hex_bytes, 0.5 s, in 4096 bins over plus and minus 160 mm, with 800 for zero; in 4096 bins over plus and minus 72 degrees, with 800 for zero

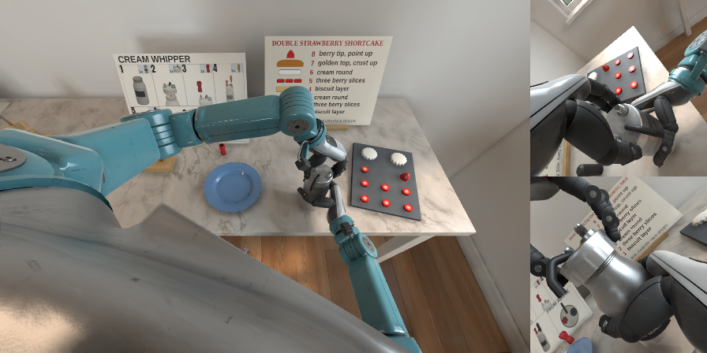R 118 554 333, -85 4 52, 52 0 85, 33, tips 16 21 122, 21 74 123, 4 64 123. L 144 478 318, -9 100 -3, -97 -10 -20, 56, tips 15 -13 124, 24 -84 125, 6 -84 125. Base. Head 30 57. Camera 637, 0 84 54, 100 0 0

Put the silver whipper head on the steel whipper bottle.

800800800800800800CFF7EA80180080080080080080080080580083A7FF7F487392C800800800800800800800800800800800800800800
